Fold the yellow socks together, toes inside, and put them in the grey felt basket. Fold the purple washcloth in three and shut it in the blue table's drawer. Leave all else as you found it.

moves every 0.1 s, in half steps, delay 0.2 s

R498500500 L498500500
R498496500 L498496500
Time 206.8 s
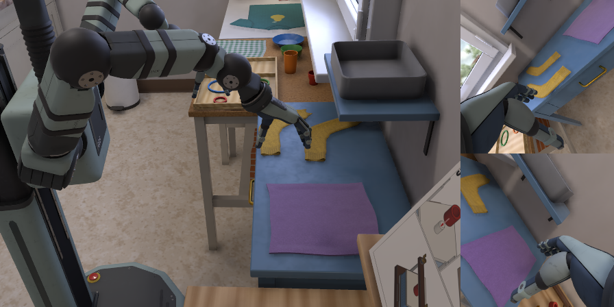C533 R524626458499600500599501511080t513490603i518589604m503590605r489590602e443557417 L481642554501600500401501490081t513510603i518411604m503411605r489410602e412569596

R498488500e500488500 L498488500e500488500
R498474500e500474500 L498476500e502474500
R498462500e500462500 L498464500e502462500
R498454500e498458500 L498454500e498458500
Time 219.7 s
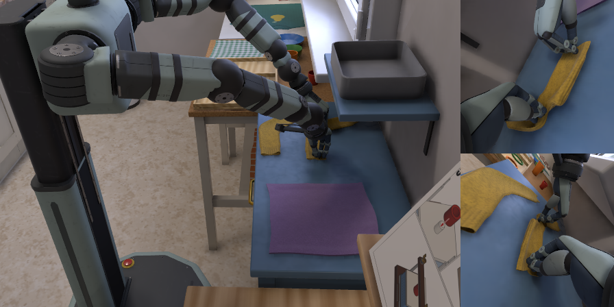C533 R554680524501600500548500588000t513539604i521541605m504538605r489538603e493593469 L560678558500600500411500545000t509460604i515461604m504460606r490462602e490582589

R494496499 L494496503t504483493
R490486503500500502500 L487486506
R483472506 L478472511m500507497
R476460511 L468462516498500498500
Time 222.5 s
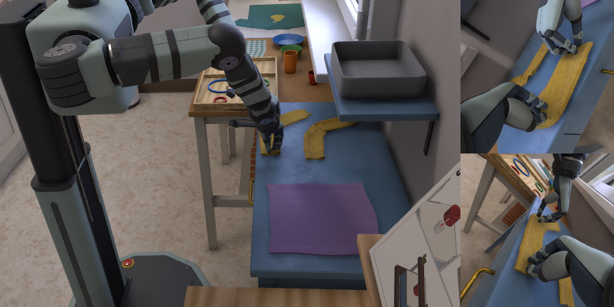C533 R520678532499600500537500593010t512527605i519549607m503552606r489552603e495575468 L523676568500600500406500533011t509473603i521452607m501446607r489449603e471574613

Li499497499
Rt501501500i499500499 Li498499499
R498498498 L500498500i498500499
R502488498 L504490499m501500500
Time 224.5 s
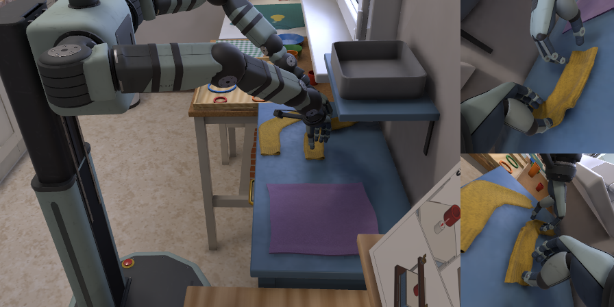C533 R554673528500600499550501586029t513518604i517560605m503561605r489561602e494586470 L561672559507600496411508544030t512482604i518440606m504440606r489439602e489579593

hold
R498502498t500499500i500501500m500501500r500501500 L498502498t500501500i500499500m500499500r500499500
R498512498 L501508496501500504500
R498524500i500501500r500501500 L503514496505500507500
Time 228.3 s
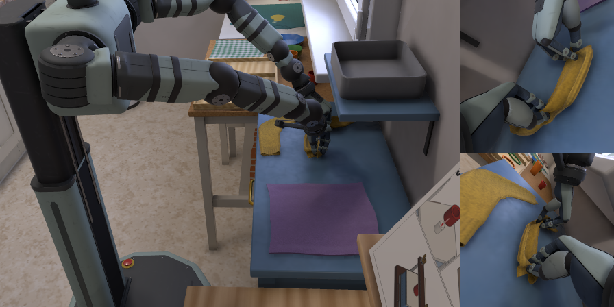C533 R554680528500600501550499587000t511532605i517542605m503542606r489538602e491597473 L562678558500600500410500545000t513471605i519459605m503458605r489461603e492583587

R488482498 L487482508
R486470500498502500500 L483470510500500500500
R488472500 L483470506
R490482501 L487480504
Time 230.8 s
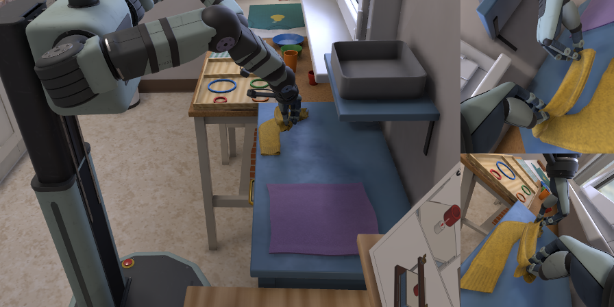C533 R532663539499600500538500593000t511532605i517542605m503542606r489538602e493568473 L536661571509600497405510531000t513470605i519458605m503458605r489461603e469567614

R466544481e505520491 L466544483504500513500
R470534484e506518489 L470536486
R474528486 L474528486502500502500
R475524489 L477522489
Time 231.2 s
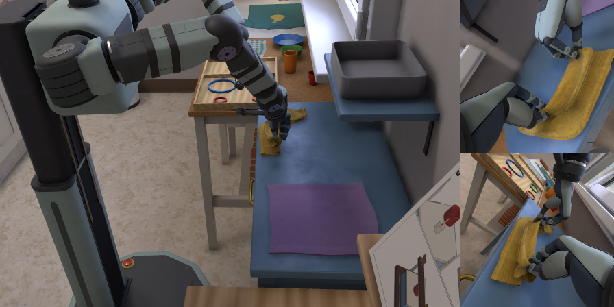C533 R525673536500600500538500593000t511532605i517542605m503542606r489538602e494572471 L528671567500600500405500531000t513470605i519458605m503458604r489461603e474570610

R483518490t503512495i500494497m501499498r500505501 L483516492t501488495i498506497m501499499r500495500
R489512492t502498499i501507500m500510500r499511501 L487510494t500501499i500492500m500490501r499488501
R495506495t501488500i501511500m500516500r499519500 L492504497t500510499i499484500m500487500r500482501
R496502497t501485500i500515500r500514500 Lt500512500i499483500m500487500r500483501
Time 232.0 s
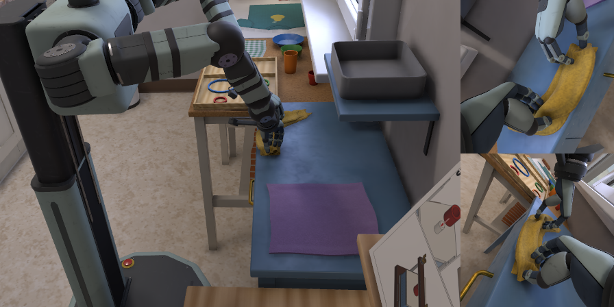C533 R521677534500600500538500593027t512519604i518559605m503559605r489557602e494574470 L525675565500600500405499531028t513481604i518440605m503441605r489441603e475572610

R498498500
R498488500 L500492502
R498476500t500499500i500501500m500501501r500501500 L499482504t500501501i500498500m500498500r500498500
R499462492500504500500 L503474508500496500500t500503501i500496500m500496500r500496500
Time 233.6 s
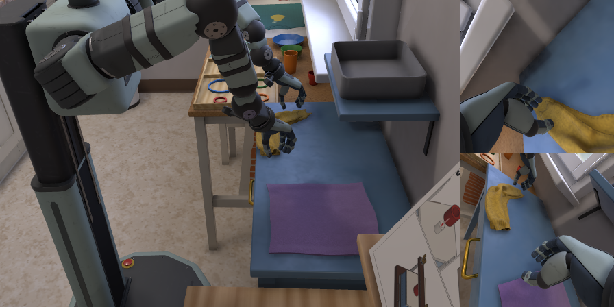C533 R523657494500600500584499555030t512518604i518561605m503561606r489561602e491549444 L545667580500600499403500476036t513485604i518436605m503436606r490436603e481569603

R501494405500536500500 L515510510502484500500
R501494403500536500500 L515512508500486500500
R501494401500534500500 L513512508500488500500
R503494404500534500500 L511512510500488498500
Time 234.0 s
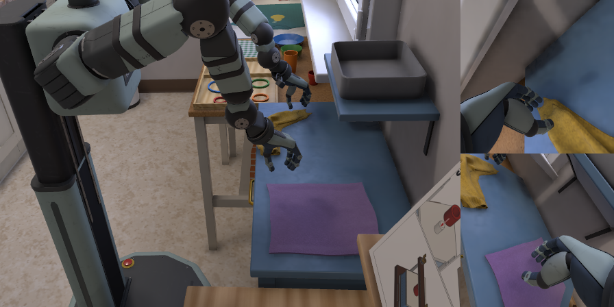C533 R524655474500600500595499530030t512518604i518561605m503561606r489561602e488545433 L550670583500600499407500464036t513485604i518436605m503436606r490436603e484572599

R502496409500532502500 L511512508500488498500
R501496430498524500500 L509508507500490500500
R498498453498516500500 L505506505500494500500
R499498478500508500500
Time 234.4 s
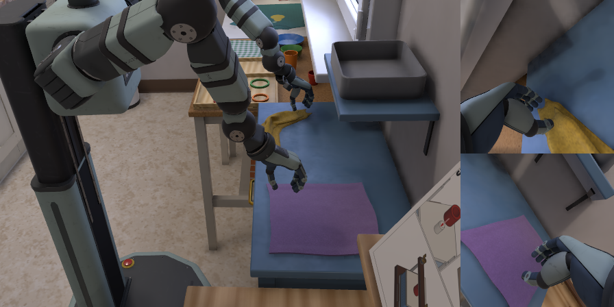C533 R525654455500600500600500508030t512518604i518561605m503561606r489561602e484543423 L552672584500600499410500456036t513485604i518436605m503436606r490436603e486575597

R499500494
hold
hold
hold
L498502500t500502500i500499500m500499500r500499500
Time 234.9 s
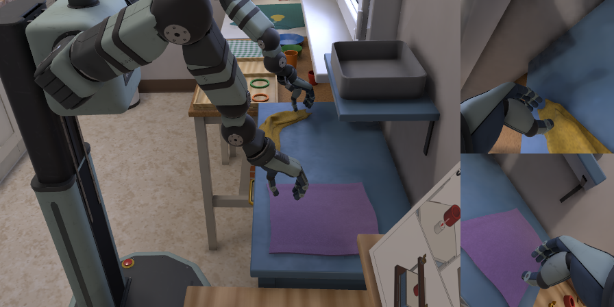C533 R525654452500600500600500504030t512518604i518561605m503561606r489561602e483543422 L553672585500600499410500455036t513485604i518436605m503436606r490436603e487575596

L493508495502498500500t500503500i500497500m500497500r500497500
L489514490
L489516490
L493514495
L496512497
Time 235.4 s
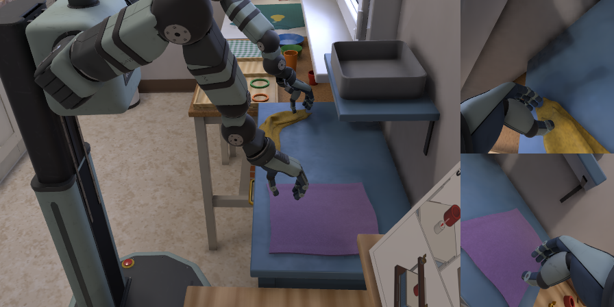C533 R525654452500600500600500504030t512518604i518561605m503561606r489561602e483543422 L551675584500600500411500455041t513487604i518434605m503433606r490434603e487576595

L498510500
L498508500
L498506500
L498506500
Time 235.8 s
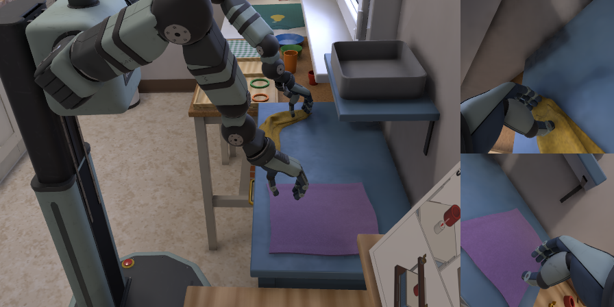C533 R525654452500600500600500504030t512518604i518561605m503561606r489561602e483543422 L551677583500600500411500455042t513487604i518433605m503433606r490433603e488578594

L498508500t500498500i500502500m500502500r500502500
Lt500495500i500505500m500506500r500505500
Li500505500r500506500
Li500505500m500506500r500506500
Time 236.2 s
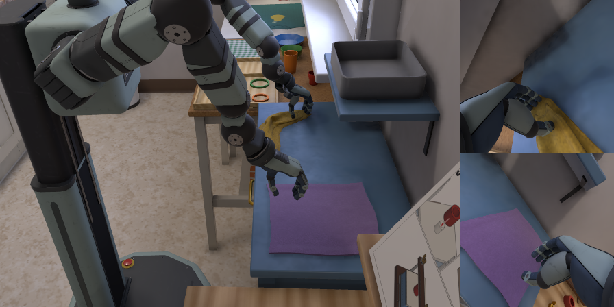C533 R525654452500600500600500504030t512518604i518561605m503561606r489561602e483543422 L551678583500600500411500455041t512487604i518434605m503434606r490434603e488578594

Li500505500m500506500r500506500
Lt501495500i500506500m500506500r500506500
Li500506500m500506500r500506500
Li500506500m500506500r500506500
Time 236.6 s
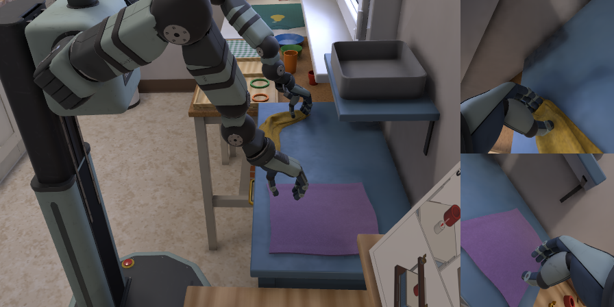C533 R525654452500600500600500504030t512518604i518561605m503561606r489561602e483543422 L551678583500600500411500455032t512486604i517441605m503442606r490442603e488578594

L498506502t501494500i500506500m500506500r500506500
Li500506500m500506500r500506499
Lt501494500i500506500m500506500r500506499
Lt501493500i500506500m500506500r500506500
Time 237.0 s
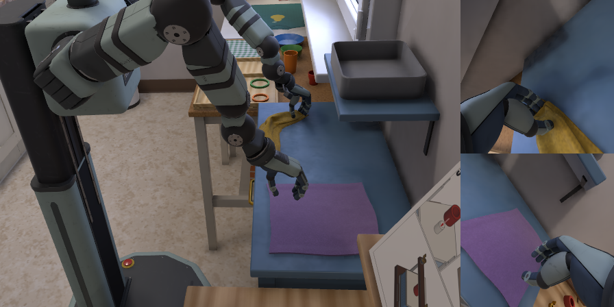C533 R525654452500600500600500504030t512518604i518561605m503561606r489561602e483543422 L551678583500600500411500455024t512485605i517448606m503449606r490449603e488578594

Lt501492500i500506500m500506500
Lt501492499i500507499m500506499r500505500
Lt501491499i500507498m500507499r500506500
Lt501492499i500506498r500506500
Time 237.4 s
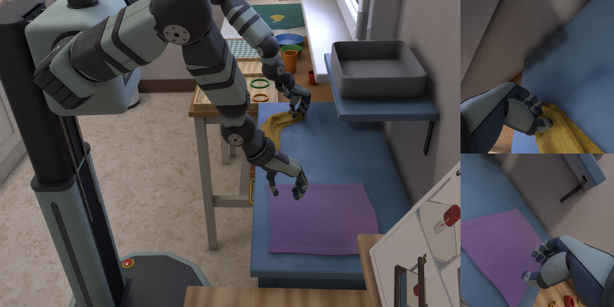C533 R525654452500600500600500504030t512518604i518561605m503561606r489561602e483543422 L551678583500600500411500455013t512481605i518454606m503456606r490455603e488578594

Lt501493500
Lt501499500
Lt501497500i500501500
Lt501490498i500502500m501503499
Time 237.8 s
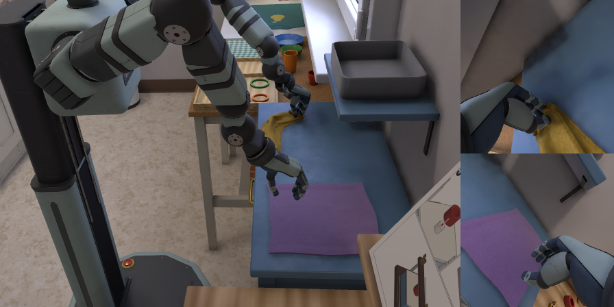C533 R525654452500600500600500504030t512518604i518561605m503561606r489561602e483543422 L551678583500600500411500455004t512477605i518460604m503461605r489461603e488578594

Lt502483496i499505498m501505498
Lt502478493i499509496m501506497
Lt502479493
hold
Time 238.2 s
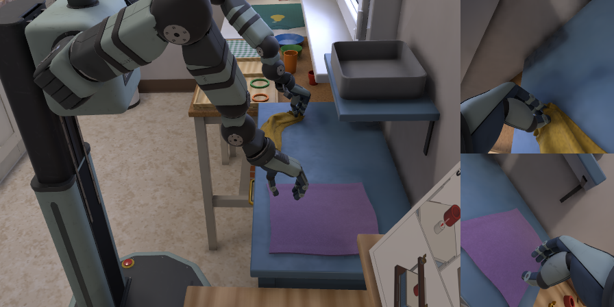C533 R525654452500600500600500504030t512518604i518561605m503561606r489561602e483543422 L551678583500600500411500455001t512475605i517462604m504462606r490462603e488578594

hold
L496494499
L490486497t502478493
L485474492
L478460485
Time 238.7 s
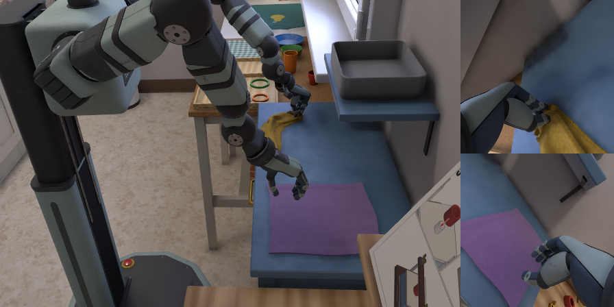C533 R525654452500600500600500504030t512518604i518561605m503561606r489561602e483543422 L551677583500600500411500455000t512475605i519463604m504461606r490462603e487577595

L471454474502500498500
L464460467
L459472462500500498500i497507497
L457486460501500496500
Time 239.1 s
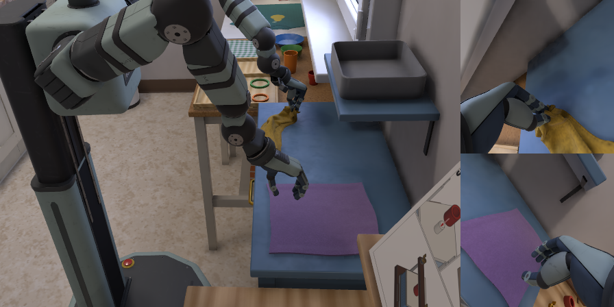C533 R525654452500600500600500504030t512518604i518561605m503561606r489561602e483543422 L545668578501600501411501455000t512474605i519463604m504461606r490462602e486570597

L457504460
L459518462
L464530467502500500500
L471532474502500498500
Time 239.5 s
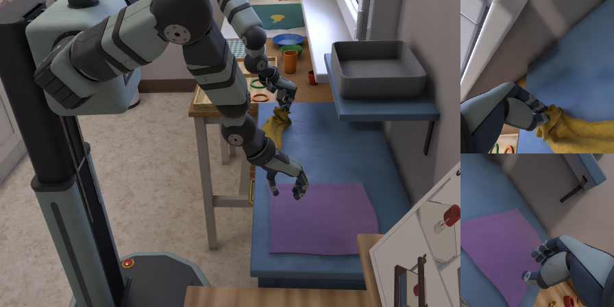C533 R525654452500600500600500504030t512518604i518561605m503561606r489561602e483543422 L537667570503600501411503455000t512474605i519462604m504461606r490462602e487570594

L480526483t502486495i499501499m499500498r499494500
L487518490t501498498i500489501m499491499r498482502
L492510497t501507500i500479502m499483500r499477501
L498504500t501511500i500480500m500481499r501486500
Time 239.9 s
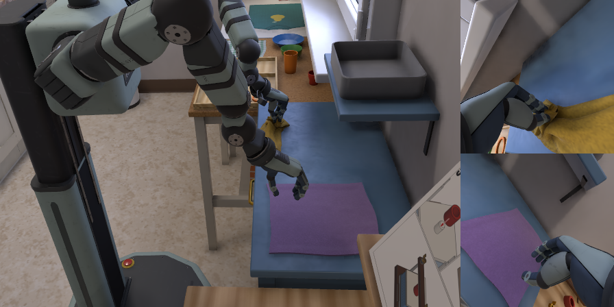C533 R525654452500600500600500504030t512518604i518561605m503561606r489561602e483543422 L531673565503600502411504455001t512473605i518461605m504459606r489459602e490574590

Lt500510501i499485500r502493498
Lt500505500i499494499m500493500r501497499
Lt500501500
hold
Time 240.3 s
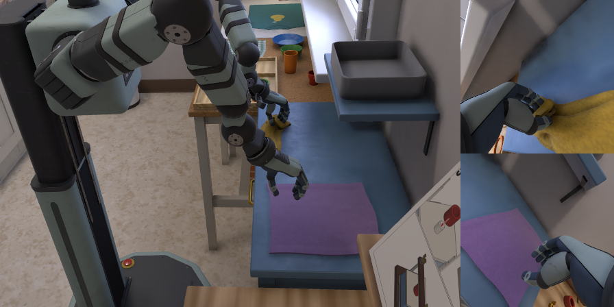C533 R525654452500600500600500504030t512518604i518561605m503561606r489561602e483543422 L531674565503600502411504455029t513482604i518440606m503440605r490441602e490574590

hold
hold
Lm500501500
L500500502
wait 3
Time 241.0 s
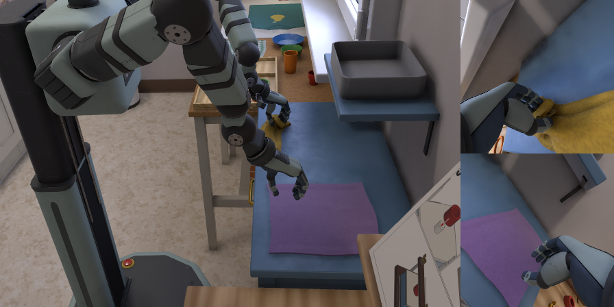C533 R525654452500600500600500504030t512518604i518561605m503561606r489561602e483543422 L531674565503600502411504455030t513482604i518439605m503440605r489439602e490574590

L491500493498506500500
L482500483498514500500e494502513
L471500474500524502500
L464500467500532502500
L464498465498538502500
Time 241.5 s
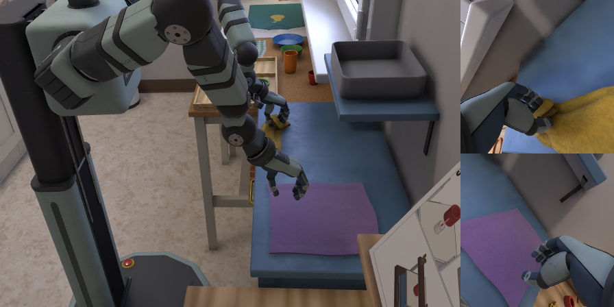C533 R525654452500600500600500504030t512518604i518561605m503561606r489561602e483543422 L529674562503600501408504461030t513482604i518439605m503440605r489439602e489574592

L468494466497542504500
L478482469498546502500
L488472472498550500500
L496468473500554500500e474472531
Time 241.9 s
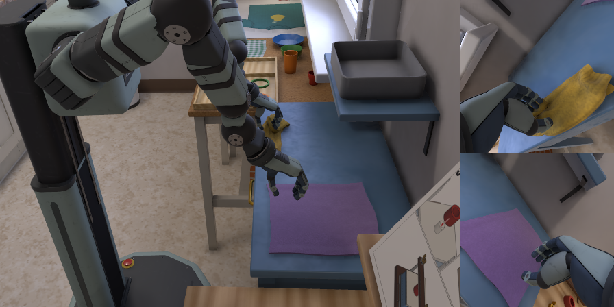C533 R525654452500600500600500504030t512518604i518561605m503561606r489561602e483543422 L523673556502600500401502486030t513482604i518439605m503440605r489439602e487571595

L497470475500554500500t500502500i500498500m500497500r500498500e474478531
L497478475500554502500t500503500r500497500e479486523
L497488475500556502500i500498500e488492513
L497498475500556500500
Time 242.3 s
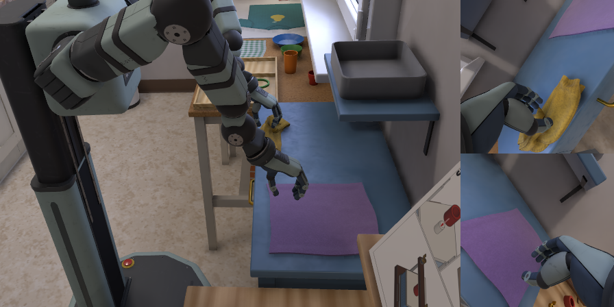C533 R525654452500600500600500504030t512518604i518561605m503561606r489561602e483543422 L521666549501600500405501530032t513483604i518438605m503438605r489438602e481565602

L497504475500556500500
L497506473500554500500
L497506473500554500500
L497508473500556502500
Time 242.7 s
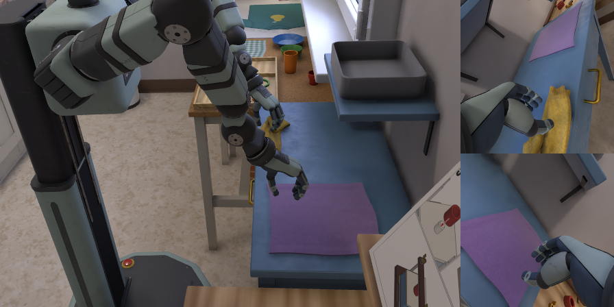C533 R525654452500600500600500504030t512518604i518561605m503561606r489561602e483543422 L521665544501600500423501563035t513485604i518437605m503437605r489436602e481564602

L497510475500554502500
L497516475500552500500
L497524475500548500500
L497526479500536500500
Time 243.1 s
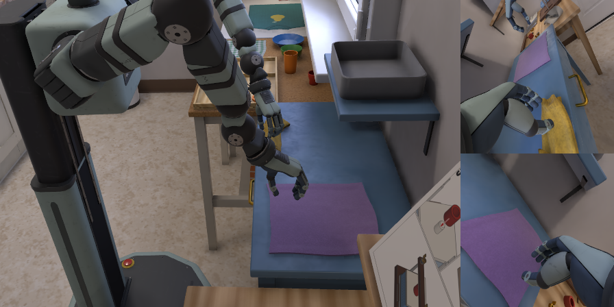C533 R525654452500600500600500504030t512518604i518561605m503561606r489561602e483543422 L521667539500600500455500589035t513485604i518437605m503437605r489436602e485564596

L498520486500524500500
L497512494500512500500
hold
hold
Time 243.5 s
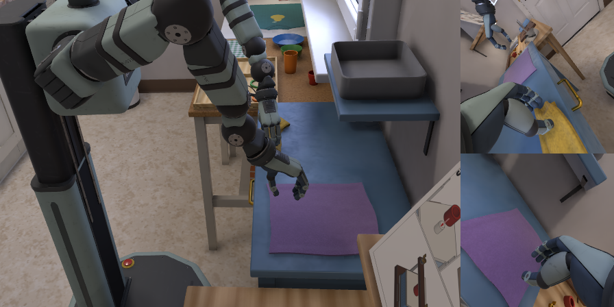C533 R525654452500600500600500504030t512518604i518561605m503561606r489561602e483543422 L521672534500600500484500599035t513485604i518437605m503437605r489436602e490568589

hold
L500504500
L502510500
L502514498
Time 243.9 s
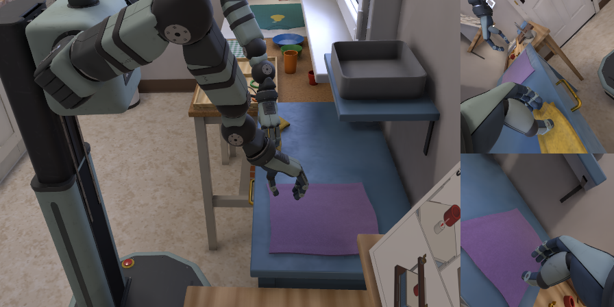C533 R525654452500600500600500504030t512518604i518561605m503561606r489561602e483543422 L521673534500600500484500599035t513485604i518437605m503437605r489436602e490569589

L500516498
L498514500
L498510500
L498508500
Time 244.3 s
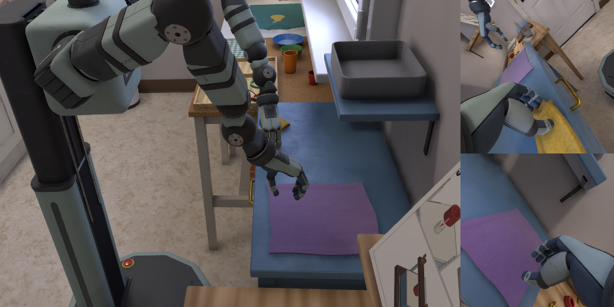C533 R525654452500600500600500504030t512518604i518561605m503561606r489561602e483543422 L521676534500600500484500599035t513485604i518437605m503437605r489436602e491571588

L498508500
L500508500
L500508500
L498508502t500496500i500503500m500504500r500504500
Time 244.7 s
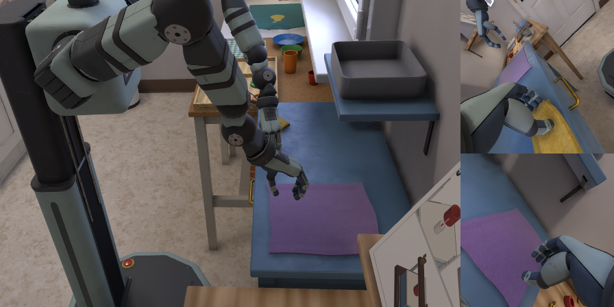C533 R525654452500600500600500504030t512518604i518561605m503561606r489561602e483543422 L521678534500600500484500599036t513485604i518437605m503437605r489436602e491573587

Lt499495500i500504500m500505500r500506500
Li500504500m500505500
Lt499495500i500504500m500505500r500506500
Li500504500m500505500r500506500
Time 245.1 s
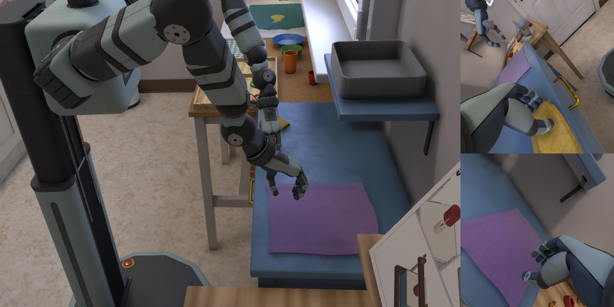C533 R525654452500600500600500504030t512518604i518561605m503561606r489561602e483543422 L521678534500600500484500599030t513484604i518440605m503441605r489441603e492573587

Lt500495500i500504500m500505500r500506500
Lt500495500i500504500m500506500r500506500
Lt500494500i500504500m500506500r500506500
L496506499t500498500i500504501m500506500r500506500
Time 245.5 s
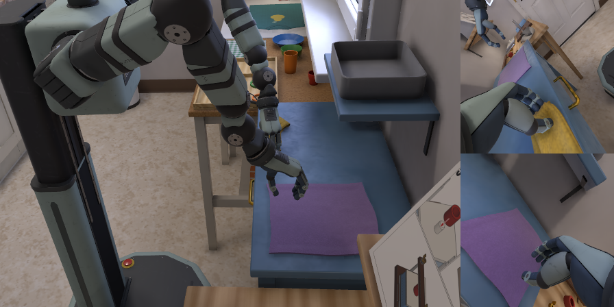C533 R525654452500600500600500504030t512518604i518561605m503561606r489561602e483543422 L521678534500600501484499599024t513482605i518445605m503447606r489448603e492573587

Li500504501m500506500r500506499
Li500505500m500506500r500506499
L498506500i500507500m500506500r500506500
Li500507499m500506499r500505500
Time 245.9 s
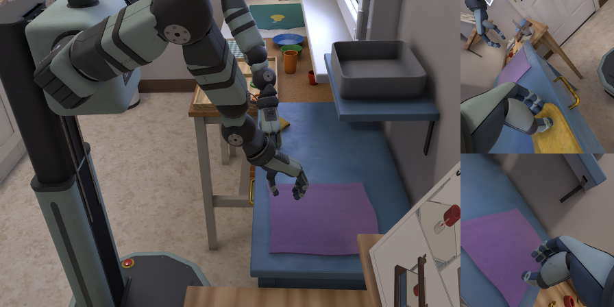C533 R525654452500600500600500504030t512518604i518561605m503561606r489561602e483543422 L521678534500600501484499599018t513482605i518449606m503453606r489454602e492573587

Li500507499m500506499r500505500
Li500507499
hold
Li500504499
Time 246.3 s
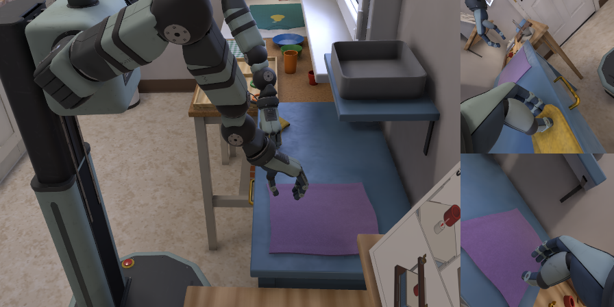C533 R525654452500600500600500504030t512518604i518561605m503561606r489561602e483543422 L521678534500600501484499599011t513482605i518457605m503461605r489461602e492573587

L496508501t500490499i500501500
Lt501484497i499504499m500503499
L496506501t501477494i499508496m501505497
Lt502478494i499509496m501506497
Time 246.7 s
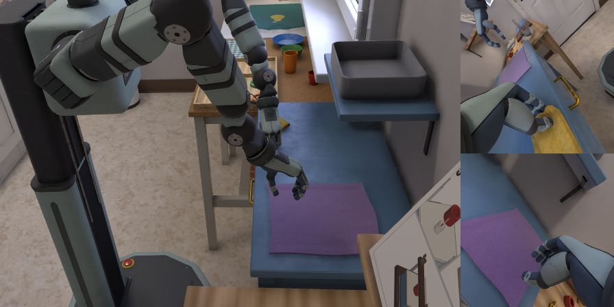C533 R525654452500600500600500504030t512518604i518561605m503561606r489561602e483543422 L521678534500600501484499599006t513479605i518460605m503461605r489462602e492573587

hold
Lt502481494
Lt502481494i498509496
Lt502480494i498510496
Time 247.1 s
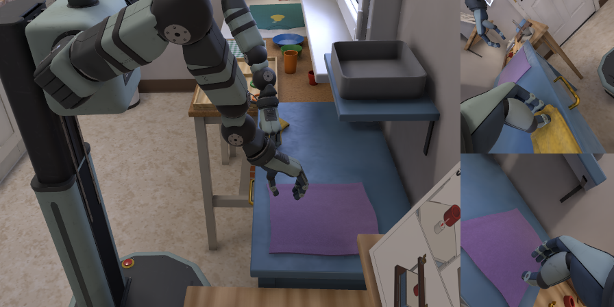C533 R525654452500600500600500504030t512518604i518561605m503561606r489561602e483543422 L521678534500600500484500599002t513476604i519460605m503461606r489462602e492573587

L498498502
L497492506498500500500
L498484512496500499500t502479493
L501470522494502499500
L504460533492502499500
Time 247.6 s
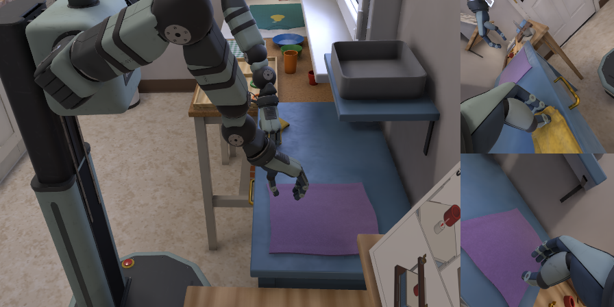C533 R525654452500600500600500504030t512518604i518561605m503561606r489561602e483543422 L521677534500600500484500599002t513476605i521463604m503461606r489462602e491572588

L506456543492500499500
L509458552490500499500
L509464556490500499500
L508474558490500499500
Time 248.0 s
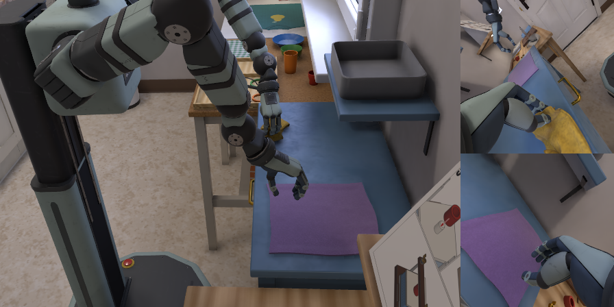C533 R525654452500600500600500504030t512518604i518561605m503561606r489561602e483543422 L523667544501600493485508599002t513476605i521463604m503461606r489462602e485566597

L510490558490500499500
L512504558490500499500
L510516558492500499500
L509524554492500499500
